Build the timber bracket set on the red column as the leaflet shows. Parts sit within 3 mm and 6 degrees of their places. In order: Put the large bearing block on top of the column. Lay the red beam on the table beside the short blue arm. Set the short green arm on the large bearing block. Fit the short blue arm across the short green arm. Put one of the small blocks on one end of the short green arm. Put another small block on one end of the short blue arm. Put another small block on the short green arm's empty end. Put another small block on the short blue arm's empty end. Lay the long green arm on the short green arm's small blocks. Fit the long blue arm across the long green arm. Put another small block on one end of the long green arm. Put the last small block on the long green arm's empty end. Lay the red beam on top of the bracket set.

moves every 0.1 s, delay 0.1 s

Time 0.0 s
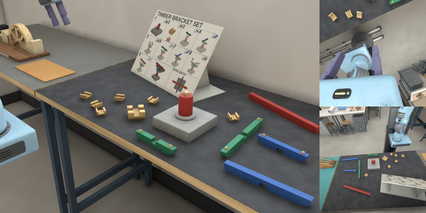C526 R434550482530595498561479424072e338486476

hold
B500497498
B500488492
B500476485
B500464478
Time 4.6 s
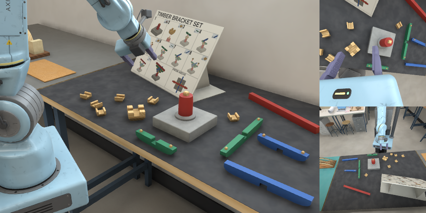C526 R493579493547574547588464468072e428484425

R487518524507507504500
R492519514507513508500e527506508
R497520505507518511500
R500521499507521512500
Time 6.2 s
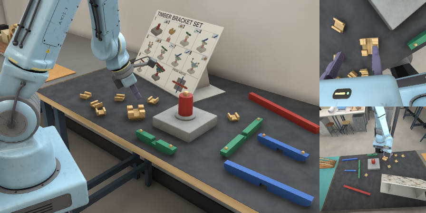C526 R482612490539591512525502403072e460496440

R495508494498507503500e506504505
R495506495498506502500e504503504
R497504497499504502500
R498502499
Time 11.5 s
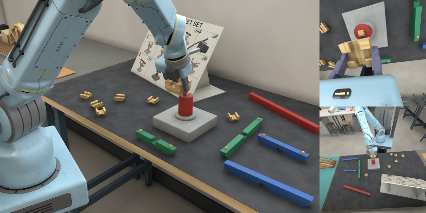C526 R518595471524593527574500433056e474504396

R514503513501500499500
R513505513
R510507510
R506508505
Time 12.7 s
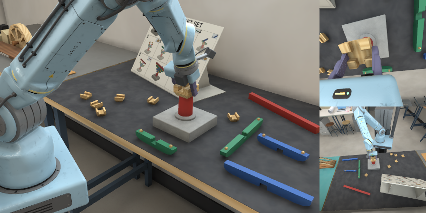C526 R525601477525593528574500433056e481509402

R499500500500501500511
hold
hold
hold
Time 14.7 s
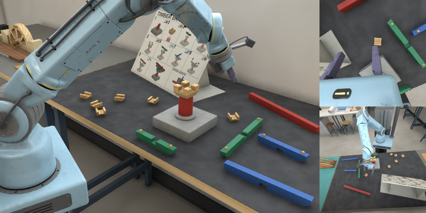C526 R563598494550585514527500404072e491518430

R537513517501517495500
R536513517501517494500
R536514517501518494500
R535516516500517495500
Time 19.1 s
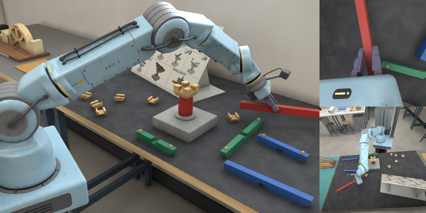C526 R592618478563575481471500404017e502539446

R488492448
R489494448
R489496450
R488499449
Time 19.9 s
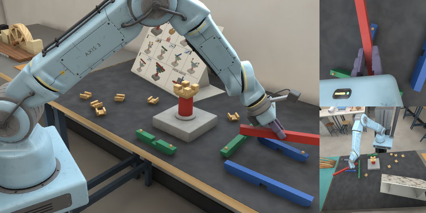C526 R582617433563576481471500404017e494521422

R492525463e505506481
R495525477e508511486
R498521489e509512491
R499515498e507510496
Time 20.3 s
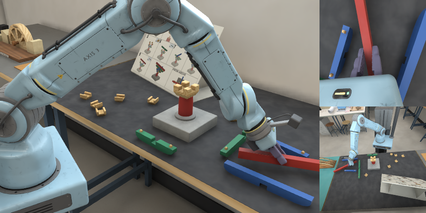C526 R579627422563576481471500404017e497525415

R500510499e505507498
R500505500e503504500
R500503500e502502500
Re501502500
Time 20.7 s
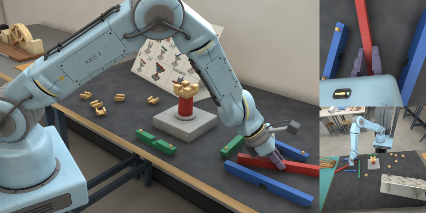C526 R579629422563575481471500404017e498526415

hold
R500500500500500500500
hold
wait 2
R500500500500500500512
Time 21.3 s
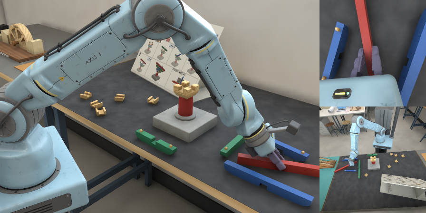C526 R579629422563575481471500404017e498526415

hold
hold
hold
hold
R500497500
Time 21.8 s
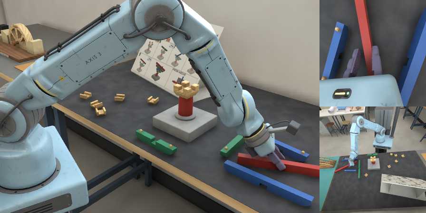C526 R579629422563575481471500404029e498526415

R499493498500501501506
R496487499
R493481501
R482479506501502502500
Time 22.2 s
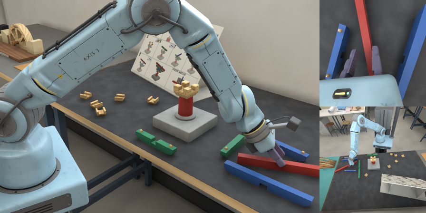C526 R578624422562576480470500405035e495522416

R466484512502506506500
R455489517503509508500
R450492518503510509500e477477510
R448493519504511510500e478479506
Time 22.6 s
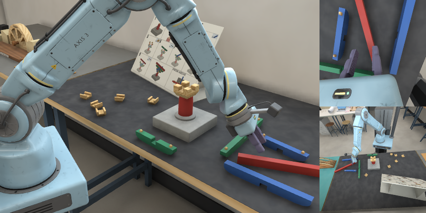C526 R560618428552582477460500409035e485511422

R446494520505511510500
R446496521505510510500
R446497520506510510500
R447497520506511510500
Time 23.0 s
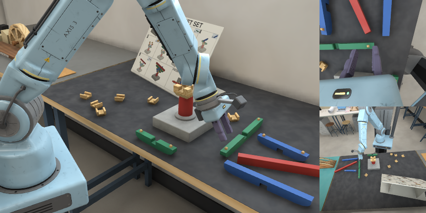C526 R537615437536590477446500416035e475503424

R447498520506511510500
R447499521506510509500
R447500521506509508500e482489502
R446501522505507506500e482489506
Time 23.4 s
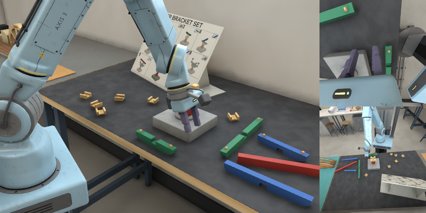C526 R513614446521596481434500425035e466497426

R448503520e481490513
R448506520e481493519
R452509519e485496521
R461513515
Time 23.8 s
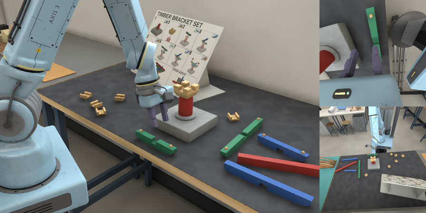C526 R491616454519597482432500427035e458494434

R476515509
R488512505
R496505502
hold
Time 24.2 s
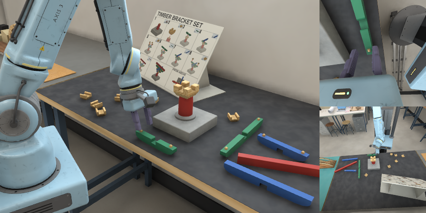C526 R484621457519597482432499427035e459495439

hold
hold
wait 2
R502500500
hold
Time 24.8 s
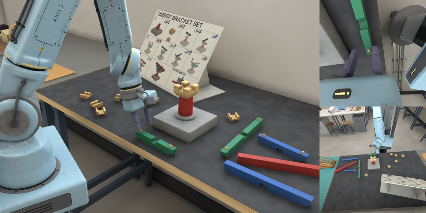C526 R485621457518597482432499427035e459495439

hold
hold
R501506497500501500500
R503512495500502500500
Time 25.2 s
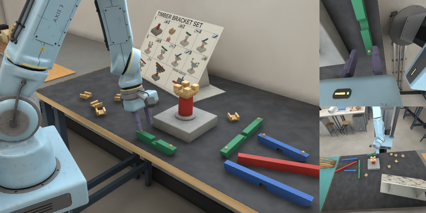C526 R485622456518597482431499428035e460496440

R503516497
R501518499
R500515501
R501509502500500500478
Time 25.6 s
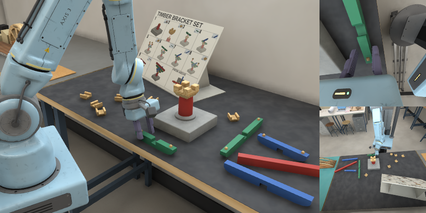C526 R486629456518597482431499428035e465500445

R501504501
R501502501
R501501501
hold
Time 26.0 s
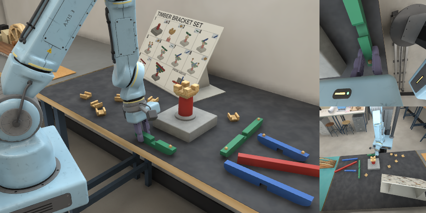C526 R486630456518597482431499428017e466501446

hold
R500500500500500500494
R500498500
R500491500
R501482501
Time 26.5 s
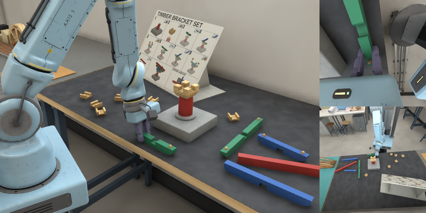C526 R486628456518597482430499428017e465500445

R503469504
R506459507
R510455513500499499500
R514456518e479487480
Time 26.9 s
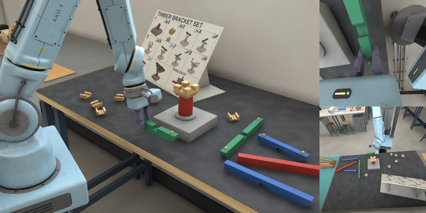C526 R488615458518597482431500428017e455492435

R517457524500499500500
R520461525
R522465529
R524468532500499500500
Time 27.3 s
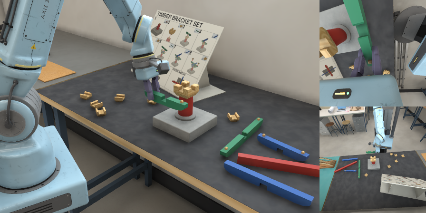C526 R498595471519597482432500427017e451490432

R525474533
R526480534e520511510
R521494528e524513510
R515507519
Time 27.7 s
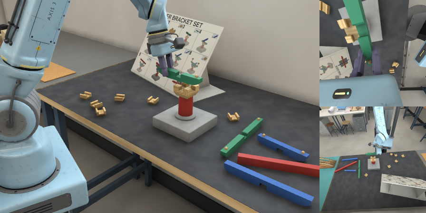C526 R507586483519597482432500426017e458494436

R508513510
R503513503
R500508500
hold
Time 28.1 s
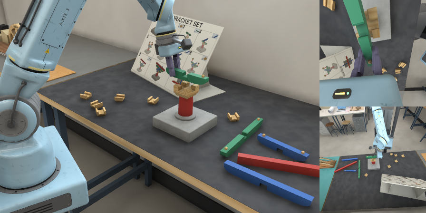C526 R510591487519597482432500426017e463497439

hold
hold
R501503499501501500500
R501506498
R501508498500501501500
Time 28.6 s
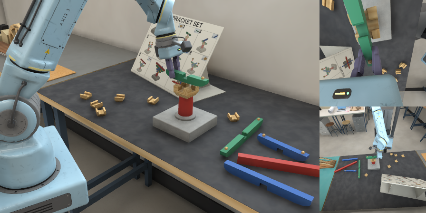C526 R510593487519597483432501427017e463497439

R500508499
R500507500
R500506500
R500506500
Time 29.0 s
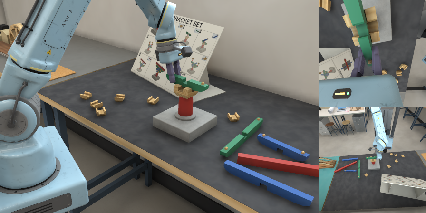C526 R510596486518597483431500427017e465498439

R500506500
R500504500
hold
hold
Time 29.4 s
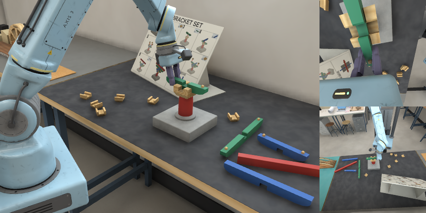C526 R510598486518597483431500427017e466499440

R500501500500500500512
hold
hold
hold
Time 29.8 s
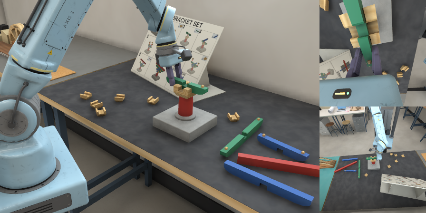C526 R510598486518597483431500427029e466499440

R499496499
R498491498
R500485498500500500506
R503479500
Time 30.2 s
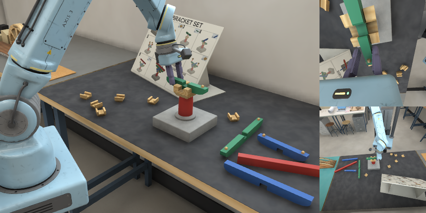C526 R510595486518597483431500427029e464498439

R514479501499500499500
R529488501498500498500
R542500499498501498500
R549508496497502497500
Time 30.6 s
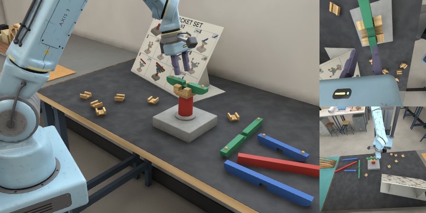C526 R519589486520596481431500427035e467500439

R551513491497502496500e531522504
R550516488497501496500
R548518483496501496500
R547520480496501496500
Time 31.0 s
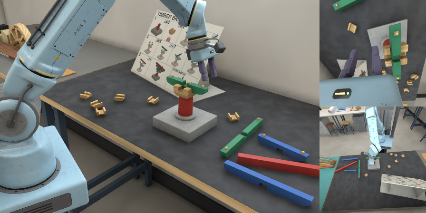C526 R540595482524594476429500429035e480510441

R545522476497501496500
R540522473497501496500
R538523470497501496500
R537525467497501496500e523523490
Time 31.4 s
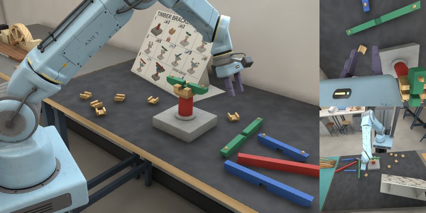C526 R559604471528591471428500430035e490519440

R533524466497501497500
R530525464496501497500
R523523469497501497500
R514519478
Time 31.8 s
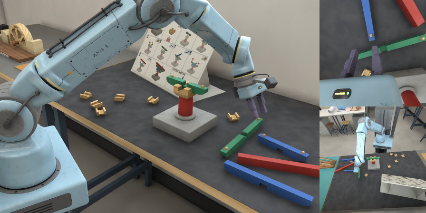C526 R573615456531588465427499432035e498528436

R507512488499500499500
R502505495499500499500
hold
hold
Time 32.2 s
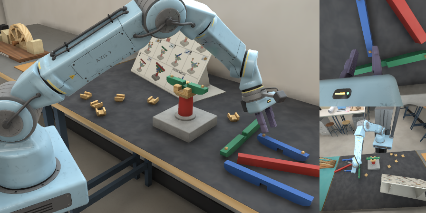C526 R576620451533587464427500432035e499530435

hold
R502506498500501500500
R503513495
R503519496501501500500
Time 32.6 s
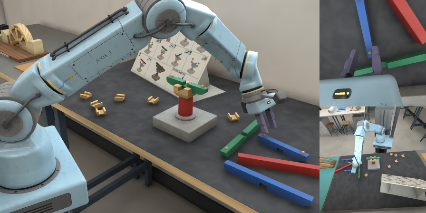C526 R576622451532587464426500433035e500532435

R501520499
R501517501500500500500
R501511501500500500478
R502505501500500500500
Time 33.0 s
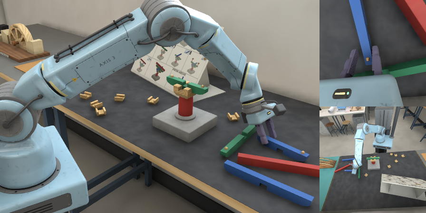C526 R577629450532588464426500433034e503536436

hold
hold
R500500501
hold
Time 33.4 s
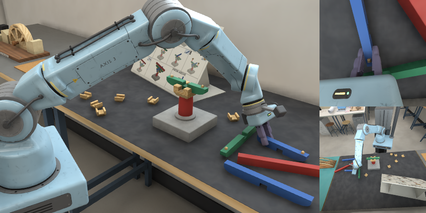C526 R577630451532588464426500433018e503537436

R500500501500500500493
R500500500500500500504
hold
hold
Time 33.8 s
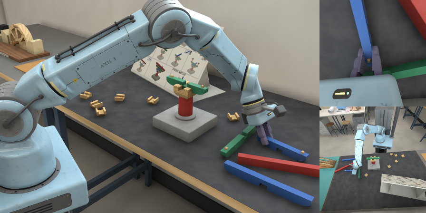C526 R577630451532588464426500433017e503537436

R499490500
R498480499500499500500
R495472498500493500500
R491471496500486500500e486472481
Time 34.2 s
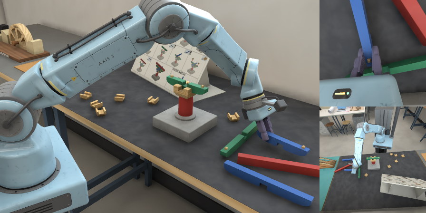C526 R576623451534588466429500430017e500531434

R485471495500482500500e482468477
R482474495499482500500e480469478
R480476496499481500500
R478477496500481500500
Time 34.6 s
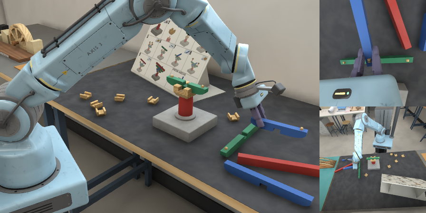C526 R568610448543588478454500411017e492518425

R476478497500482500500
R475479499500482500500
R475481501500482500500
R473481501500481500500
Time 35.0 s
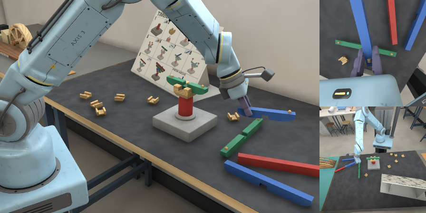C526 R558602448547587489477500403017e480506417

R473482503500481501500
R473483505500481501500
R473484506500482500500
R471484508500482500500
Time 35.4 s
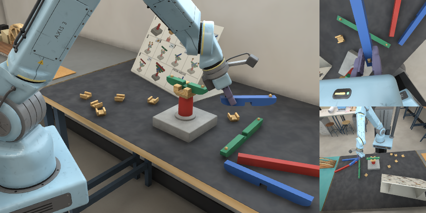C526 R546594450548587503506500400017e469498410

R472486510499481500500e479490483
R472487512500481500500
R472488513500482501500
R473489516500482501500
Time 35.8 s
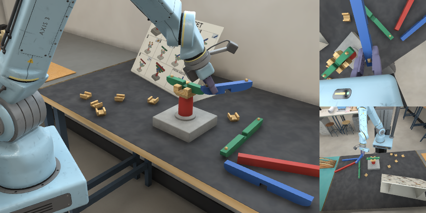C526 R533587455546588516534500406017e460494403

R473491518500482500500
R474493519500481500500
R474495522500481501500
R476498523500482501500
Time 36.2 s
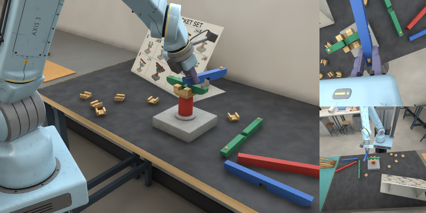C526 R522584463539588528559500420017e457494398

R479503522500484500500
R483508519500488500500
R490512512500493501500
R497513505
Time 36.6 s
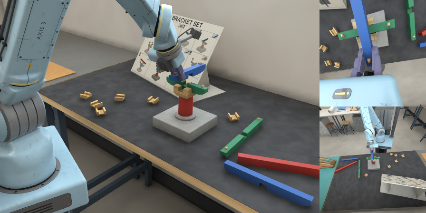C526 R514588471533588535573500432017e460496397

R500508501
R500503500
hold
hold
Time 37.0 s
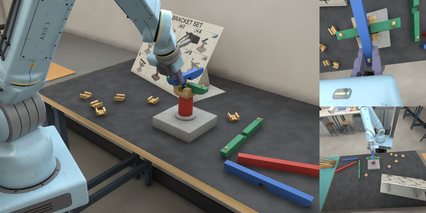C526 R514589471532588535573500432017e461496398

R500503501501500500500
R500506501
R500507501
R500506500
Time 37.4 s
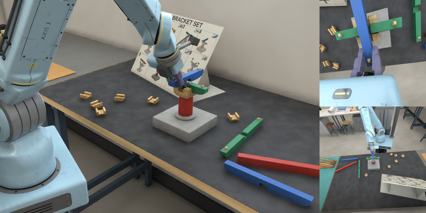C526 R514591472532588536573501432017e462496400

R499507500
R500507500
R500506500
R500506500
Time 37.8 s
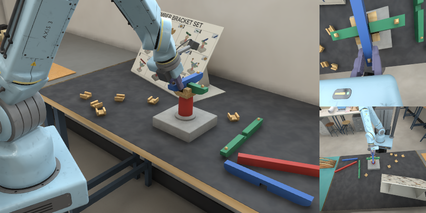C526 R514594472532588536573501432018e463496402

R500507500
R500507500
hold
hold
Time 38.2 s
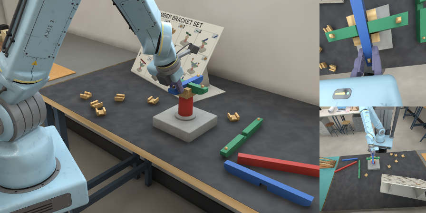C526 R514597472532588536573501432017e464496404

hold
R500500500500500500512
hold
hold
hold
